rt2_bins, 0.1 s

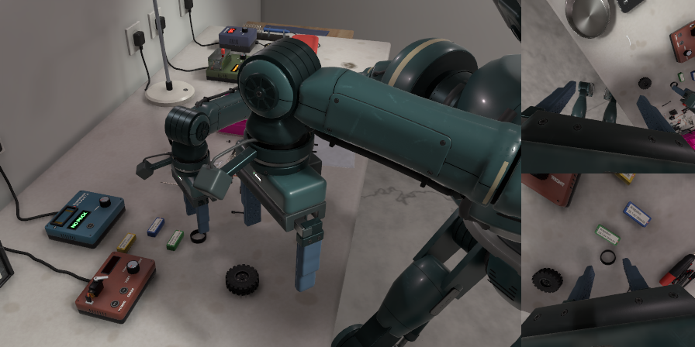R 455 -357 55, 0 0 -100, 0 -100 0, 52. L 480 -7 288, 0 0 -100, 0 -100 0, 110. Camera 691 344 684, -39 -71 -58, -88 48 -1

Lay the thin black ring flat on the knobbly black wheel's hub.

0 128 128 121 128 128 128 142 128 128 128 128 128 128 0
